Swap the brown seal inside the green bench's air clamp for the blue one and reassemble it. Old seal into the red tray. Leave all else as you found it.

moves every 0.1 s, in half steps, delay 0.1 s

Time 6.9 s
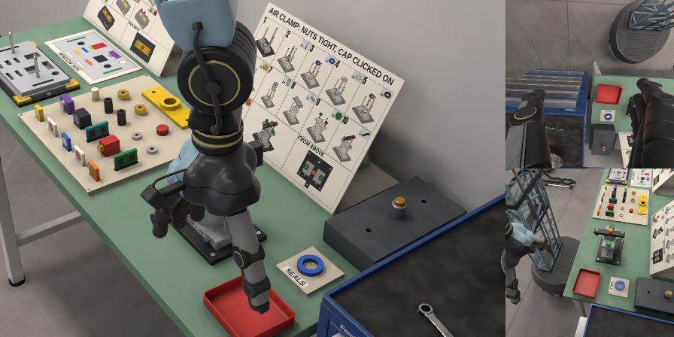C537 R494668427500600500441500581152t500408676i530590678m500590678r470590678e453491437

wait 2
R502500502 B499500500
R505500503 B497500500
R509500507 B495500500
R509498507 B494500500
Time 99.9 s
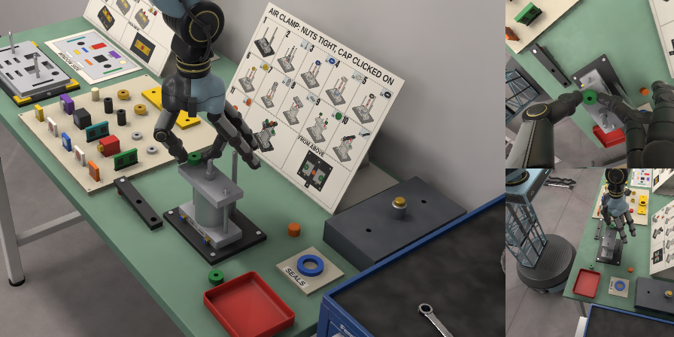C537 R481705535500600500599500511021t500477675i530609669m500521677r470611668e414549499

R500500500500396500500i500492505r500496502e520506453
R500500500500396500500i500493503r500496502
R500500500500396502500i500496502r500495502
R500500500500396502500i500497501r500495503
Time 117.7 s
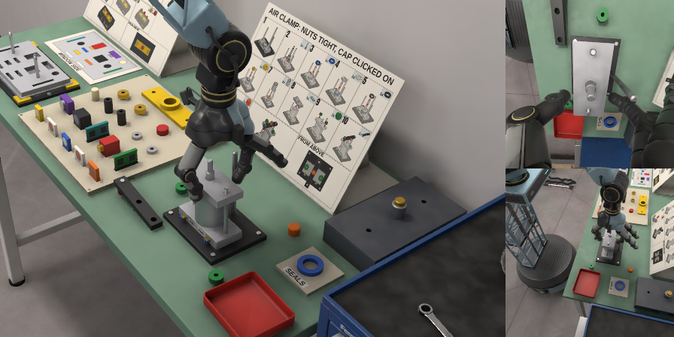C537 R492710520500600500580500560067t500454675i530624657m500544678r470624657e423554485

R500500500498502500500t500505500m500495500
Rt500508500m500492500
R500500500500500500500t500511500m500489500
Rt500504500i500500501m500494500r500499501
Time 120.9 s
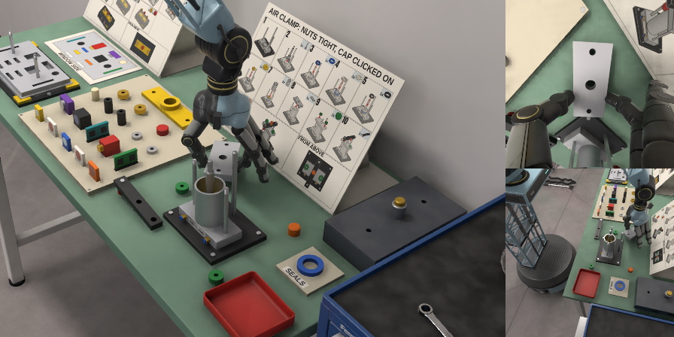C537 R493732566500600500599500486050t500462675i530606672m500536677r470594676e433573523

hold
hold
R498512498508500497500e513504480
R498528498514502496500
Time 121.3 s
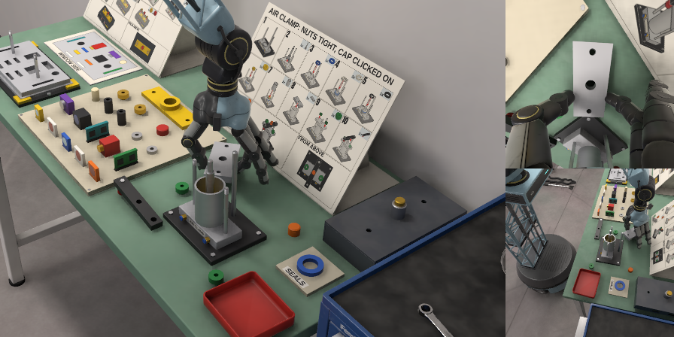C537 R493732566500600500599500486050t500462675i530606672m500536677r470594676e433574524

R499530496
R500520498506500499500
hold
hold
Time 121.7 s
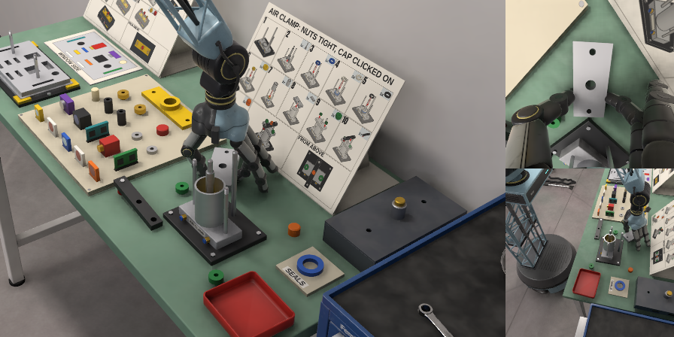C537 R493738566501600506599499485050t500462675i530606672m500536677r470594676e437576520

hold
hold
Rt500527492i500501499m500458484
Rt500509498i500501500m500485497
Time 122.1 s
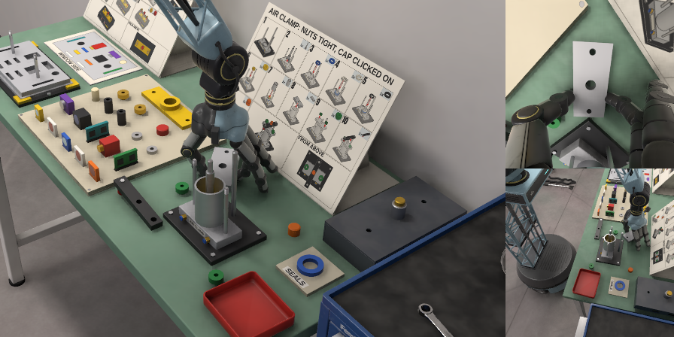C537 R493738566501600506599500485050t500462675i530606672m500536677r470594676e437576519

Rt500499500i500501500m500500501
R500502500
Rm500501500
Rt500501500m500501500
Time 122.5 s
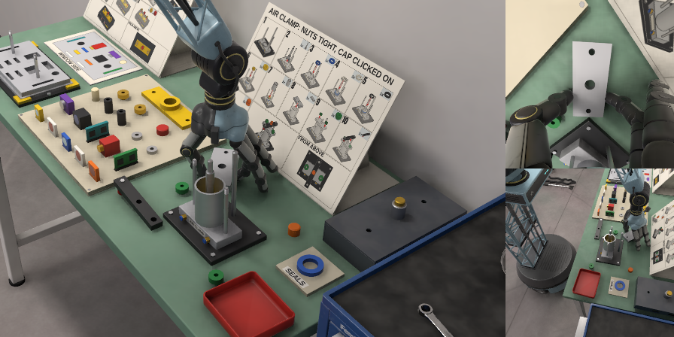C537 R493737566502600506599499485054t500459675i530606672m500537678r470594676e437576519

Rt500499500m500504500
Rt500494500i500507495m500508500r500510495
Rt500493500m500509500r500517491
Rt500492500i500513490m500509500r500517491
Ri500511492r500516489
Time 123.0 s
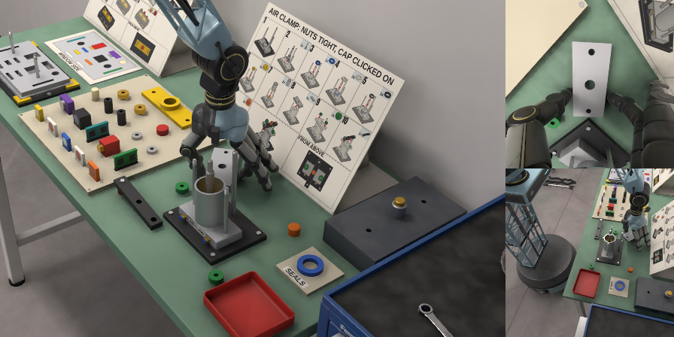C537 R493738566502600506599499485065t500455675i530608670m500543677r470606670e437576519

Rt500495501m500505501r500514489
R498498498t500499501i500512490m500501501r500512490
R498474498t500505500i500508493m500493500r500506495
R500446498498496500500t500514498i500503498m500480497r500498502
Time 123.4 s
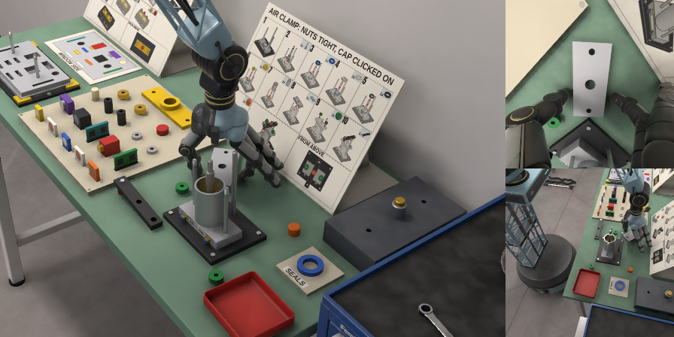C537 R493737566501600506599499485074t500450676i530619662m500547678r470622659e437576519

R499410492498480500500t500522496i500497502m500468492r500495505
R498390482498458500500t500522495i500495504m500470491r500494505
R499382464498436500500t500510498i500498501m500488497r500498502
R497386448496420501500t500493502i500504496m500513505r500503497
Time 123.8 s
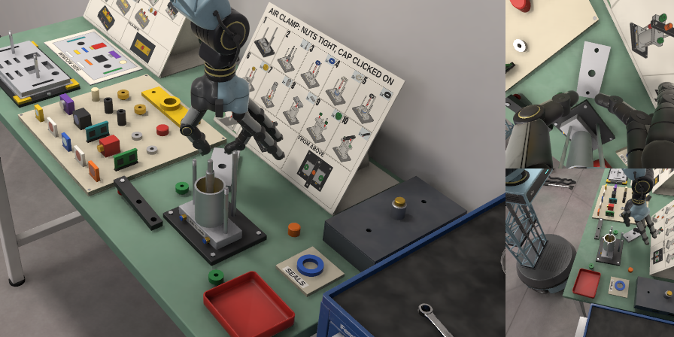C537 R492718563501600505600499506021t500471672i530617664m500515670r470618663e430566513

R495398434496414501500t500482504i500508493m500528508r500507494
R493410422496414501500t500483503m500526505
R492428410496416501500m500516502
R493446402496418501500
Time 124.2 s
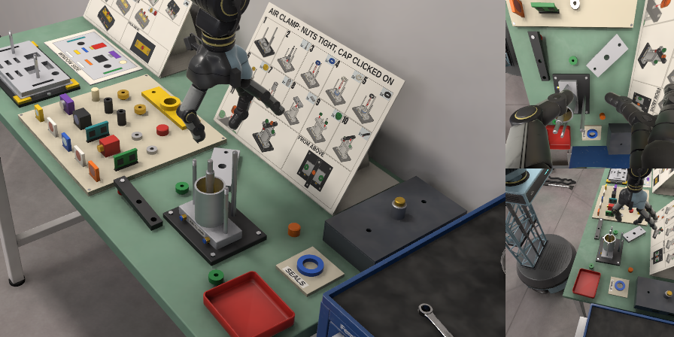C537 R491698549500600503579498562060t500457675i530624658m500540678r470624658e422555496

R492474400496422501500e481482420
R493514402496422501500
R493552418498430500500
R495578450498450500500
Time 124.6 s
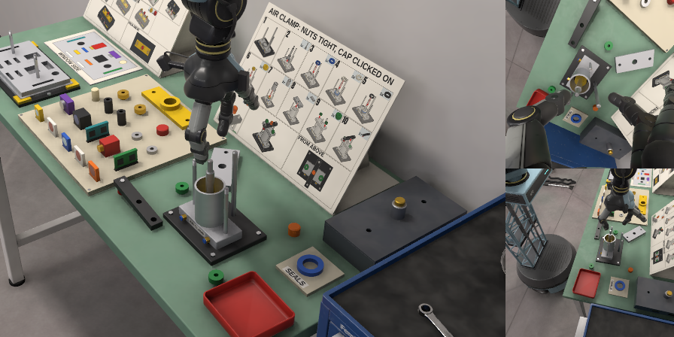C537 R489695529500600500532500595066t500454675i530624657m500544678r470624657e418550480

R497576478500472498500
R499552494
R499524496500498500500
R498508498
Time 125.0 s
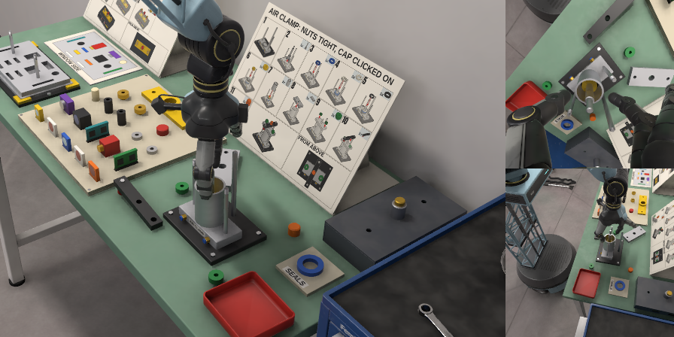C537 R489708524500600500514500599066t500454675i530624657m500544678r470624657e425556475

hold
hold
R500498500
hold
hold
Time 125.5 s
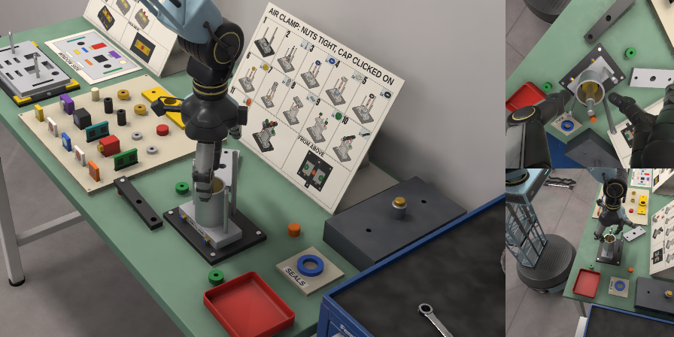C537 R489709524500600500514500599066t500454675i530624657m500544678r470624657e425556476

R502500500
hold
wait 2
R498520502
R498538502
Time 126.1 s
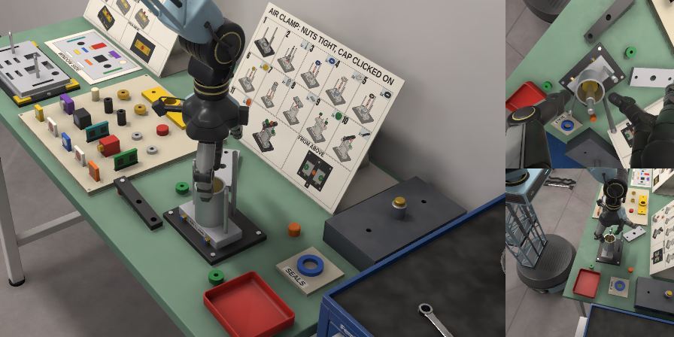C537 R489709524500600500514500599066t500454675i530624657m500544678r470624657e426556476

R500538502
R500522500
hold
hold
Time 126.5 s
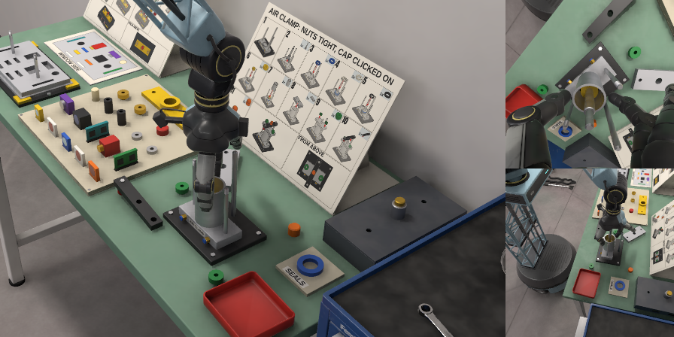C537 R489716525500600500514500599066t500454675i530624657m500544678r470624657e429559477

R500500500
R500500500t500501500m500498500
Rt500505500m500495500
Rt500508500m500491500
Rt500502500m500497500
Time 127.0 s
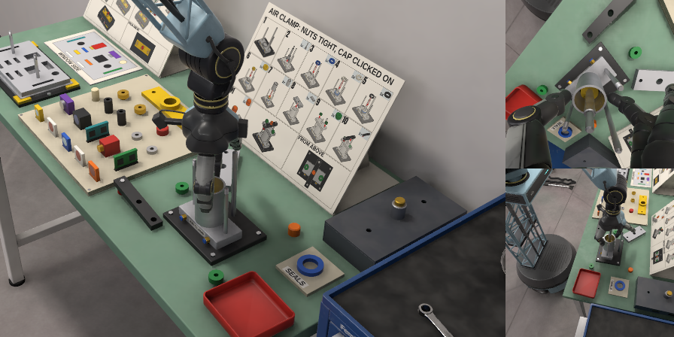C537 R489716525500600500514500599062t500456676i530624657m500541678r470624657e429560477

Rt500508499i500496503m500488498r500497503
Rt500514497i500493506m500479494r500493506
R500498500t500520495i500492506m500471491
R500486500i500492506r500492506
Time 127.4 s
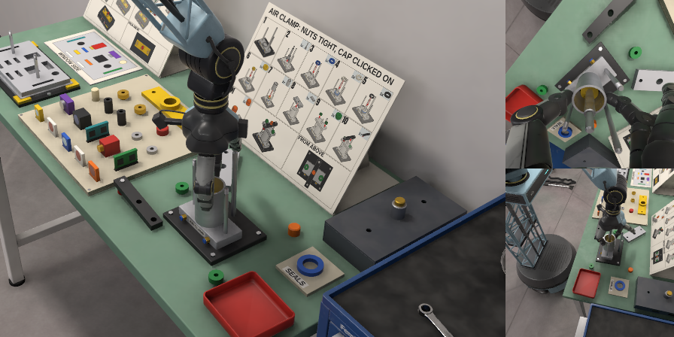C537 R489716525500600500514500599052t500460675i530620661m500536677r470620661e429560477

R500470500t500521495i500492506m500471492r500492506
R500446500i500492505r500492506
R500426500i500492505r500492505
R500414500t500519495i500492505m500470491r500492505e451464484
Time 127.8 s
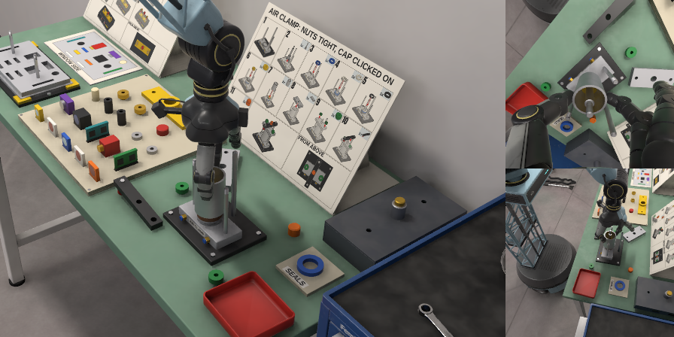C537 R489708525500600500514500599052t500462675i530610668m500536678r470611668e426557476

R498410500i500492505r500492505e451466484
R500412500i500492504r500492505e452468488
R500412500i500491504r500493504e453470492
R500418500e457474496
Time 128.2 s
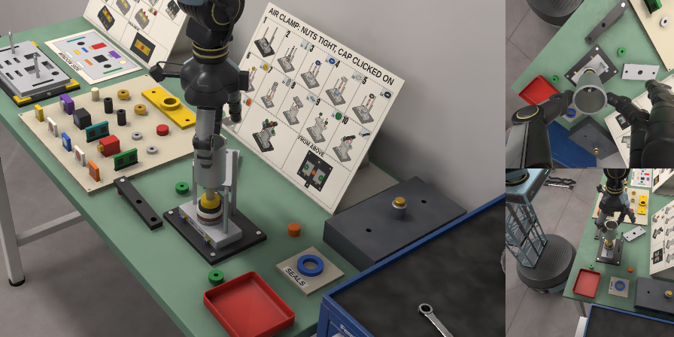C537 R489690525500600500514500599052t500462675i530600673m500537678r470601674e415549474

R504426501e466478499
R524442511e492494503
R549460522e523512505
R575484534e554534511
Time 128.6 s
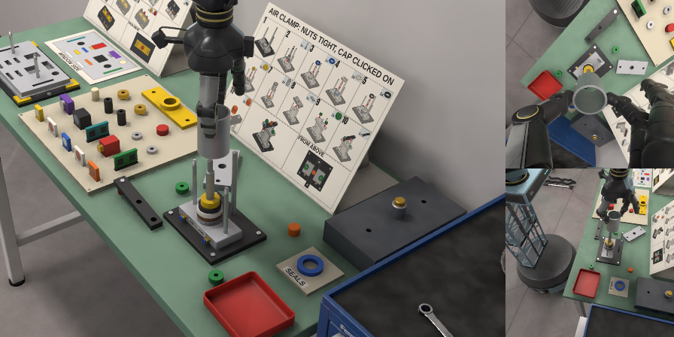C537 R492676526500600500514500599052t500462675i530596675m500537678r470598675e408545473

R590504540e575550516
R588536540e584560521
R577562534i500499501r500499500e584562523
R558586526e575562520
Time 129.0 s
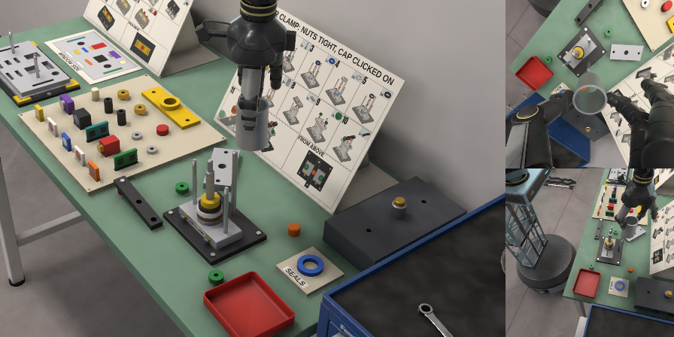C537 R509679534499600500514500599052t500462675i530596675m500537678r470598675e423554476

R543596520e565560519
R528604514r500497501e557556516
R519606509e551554515
R513604504e544550514
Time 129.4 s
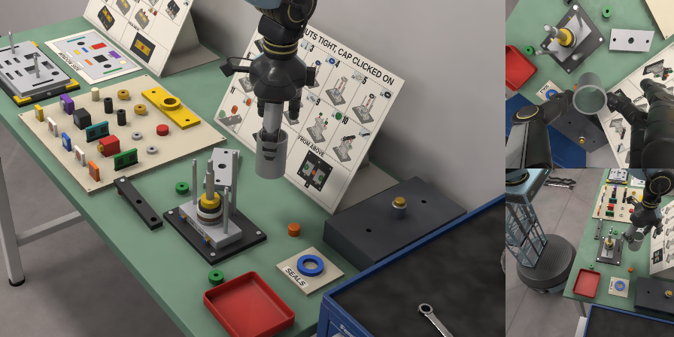C537 R518699538499600500515500599052t500462675i530595676m500537678r470596676e437567480

R506596503e536546513
R502570500e525532509
R500544500e515520506
R500520500e506506503
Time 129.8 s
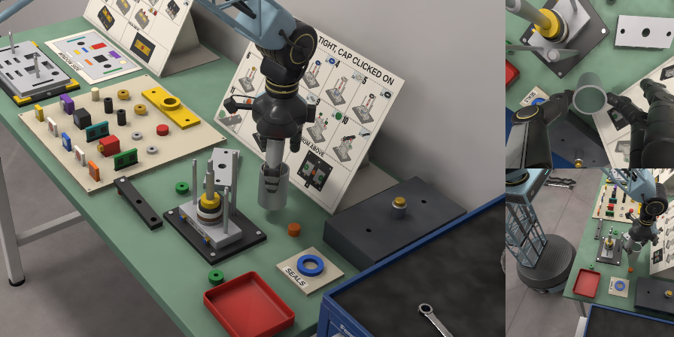C537 R519717538499600500514500599052t500462675i530595676m500537678r470595676e446577483

R498506500e502502500
hold
hold
hold
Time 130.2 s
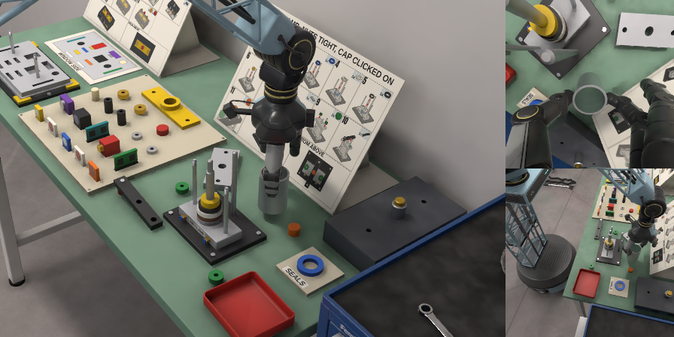C537 R519718538500600500514500599052t500462675i530595676m500537678r470595676e447578483

hold
R500516498
R500532498502500500500
R498534500
R498520500
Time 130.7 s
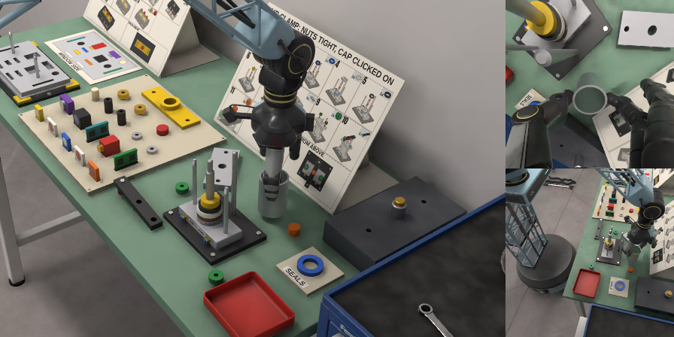C537 R519722538500600501514499599052t500462675i530595676m500537678r470595676e448580483

R498506500
hold
hold
hold
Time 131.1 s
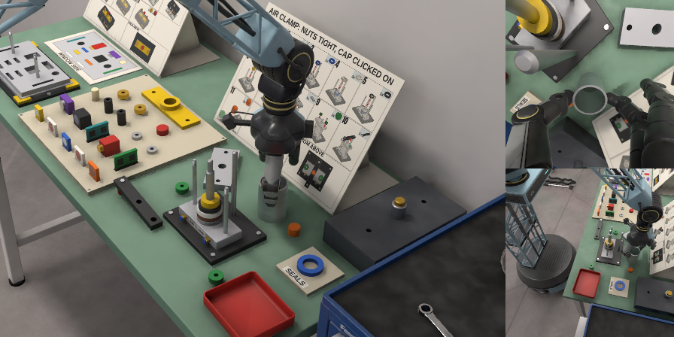C537 R519724538500600501514499599053t500461675i530595676m500537678r470595676e449581483

R500500500t500514497m500477494
Rt500505499m500492498
Rt500499500m500500501
Rm500501500
Rt500499500
Rt500499500m500500499
Rt500497500m500502500
Rt500494500i500510495m500506500r500510495
Rt500494500i500519489r500517491
Ri500520488m500504500r500517490
R500498500t500498500i500519487m500501500r500516489
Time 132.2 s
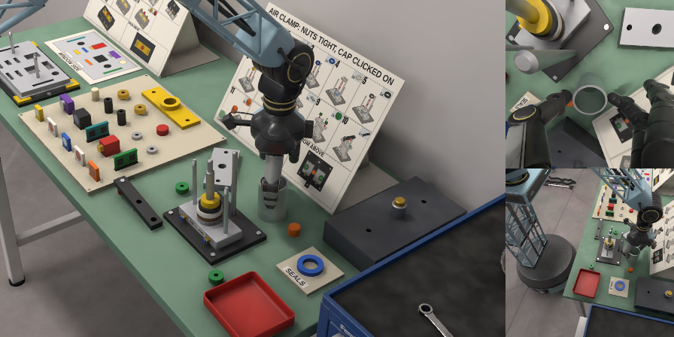C537 R519724538500600501514499599064t500455675i530603672m500543678r470603672e449581483

R500490500i500513491r500514489
R500476500i500508494r500511492
R500456500t500500501i500504497r500507494
R496438499
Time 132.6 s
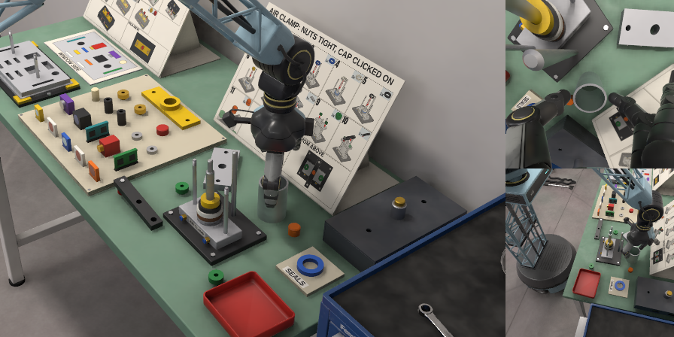C537 R519722538500600501514499599067t500454675i530623659m500544678r470621660e448580483

R485424494500502498500i500501499
R470416486t500502500m500498500r500503497
R453418478497504496500t500505500m500495500
R438428472497506496500t500508500m500492500
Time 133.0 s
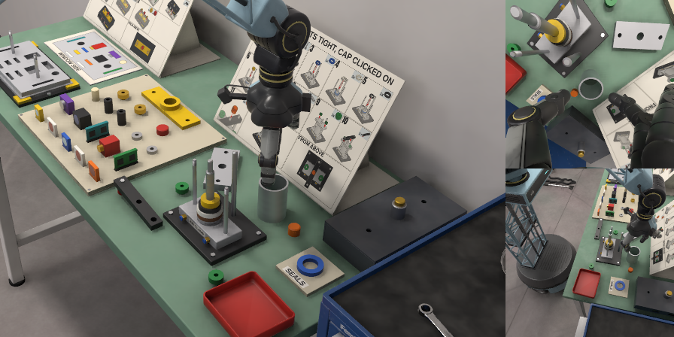C537 R516707537501600501515499599067t500454676i530623658m500544678r470619662e440570481

R425442470497506496500t500511500m500489500e425430480
R418456465498506498500t500505499i500501499m500493499r500503497
R418480463498506498500t500501500i500502498m500499500r500504496
R423506466500506498500t500502500m500499500
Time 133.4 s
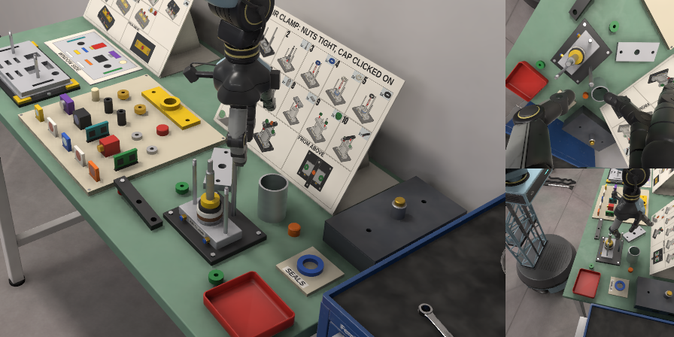C537 R502695530505600499519500598048t500463676i530623659m500534678r470620661e424555478

R440540476498504498500t500504500i500502498m500495500r500505496
R463566483498504500500t500511497i500499501m500484496r500502498
R485580494t500502500i500503497m500499500r500505496
R495576497r500505496
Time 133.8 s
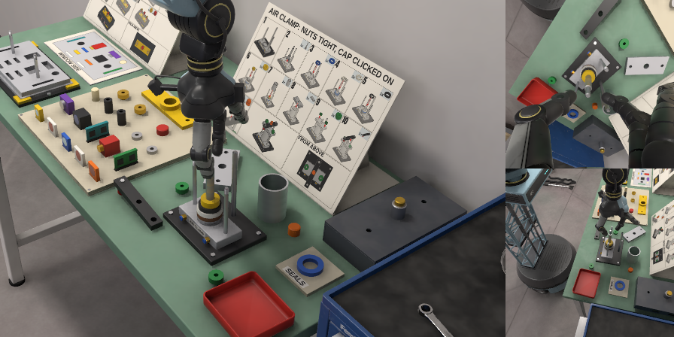C537 R489701525507600498523500597039t500466675i530621660m500529677r470621661e418551478

R498556500r500505496
R500536500500500498500i500504496
R500516500
Rr500501499
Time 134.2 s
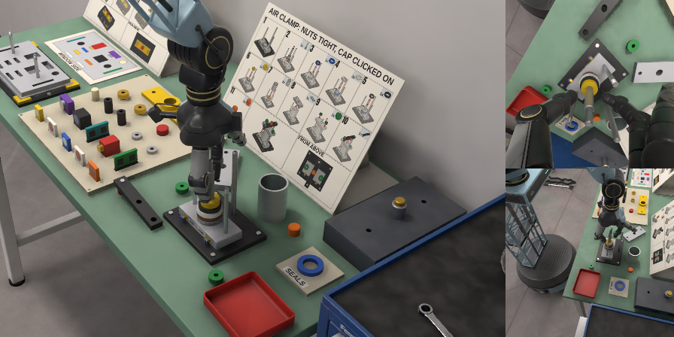C537 R489714525506600498523500597042t500466676i530621660m500531678r470624658e425556481

Ri500503497
hold
R500504500
R500518500
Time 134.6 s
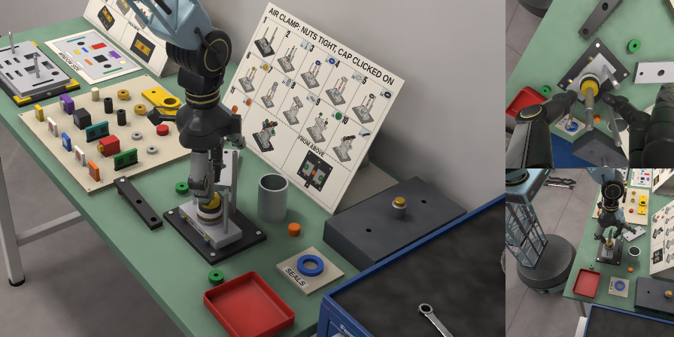C537 R489714525507600498523500597042t500466676i530621660m500532678r470623658e425556481

R500534500i500503497
R500534500
R500522500t500501500i500504496m500499500
R500508500t500505500m500496500
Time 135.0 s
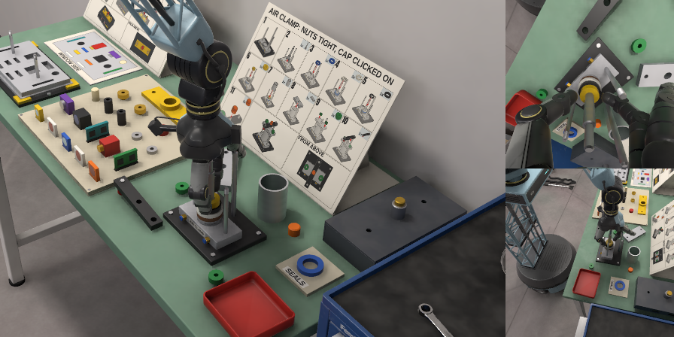C537 R489720525507600498523500597042t500466676i530620661m500532678r470623658e428559483

hold
Rt500505500m500496500
Rt500505500m500496500
Rm500496500
Rt500501500m500499500
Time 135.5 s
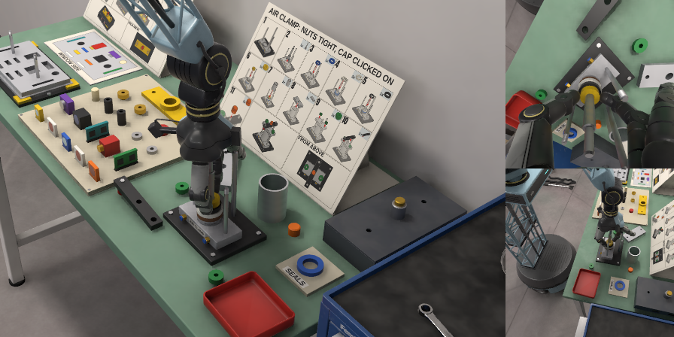C537 R489721525507600498523500597033t500471676i530620661m500527678r470623658e429559483

Rt500503499i500503497m500495499r500500499
Rt500506498i500499500m500490497r500496503
Rt500507497i500495504m500489496r500492506
R500498500t500508498i500494504m500488497r500492506
R500488500t500508498i500495503r500495504
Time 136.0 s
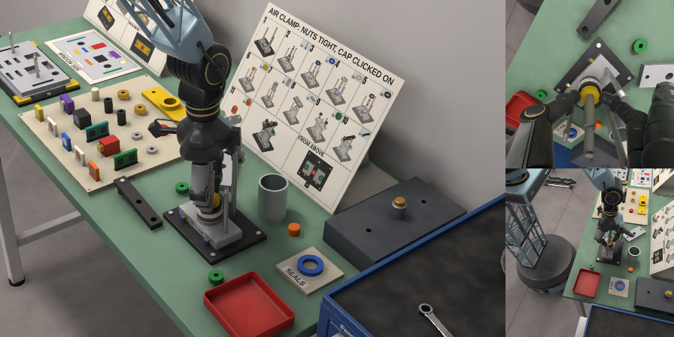C537 R489721525507600498523500597030t500472676i530615665m500526678r470615665e429559483

R500474500i500497502m500489497r500498501
R500452500
R500432500e462470475
R500420500i500503498r500502498
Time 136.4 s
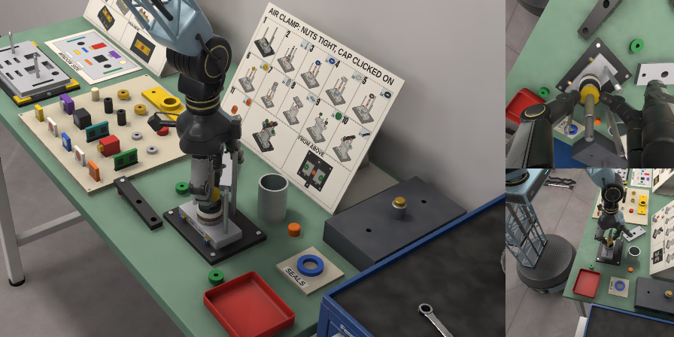C537 R489716525507600498523500597030t500472676i530605672m500526678r470606672e426556482

R500416500
R500418500
R497424496500498502500
R491442477500492502500
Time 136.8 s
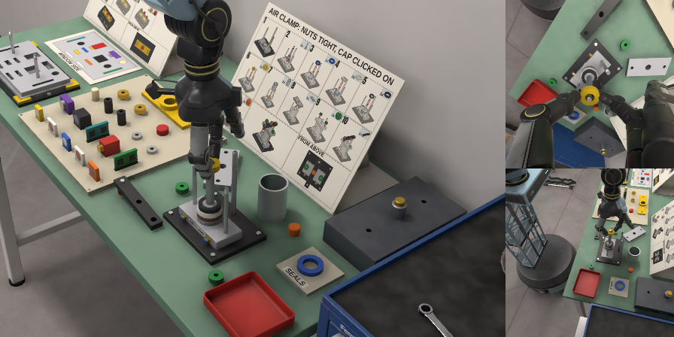C537 R489699525507600498523500597030t500473676i530605672m500526678r470602674e416549478

R482466454500480500500
R468500430500460500500
R462530414500442502500
R464562414500430502500
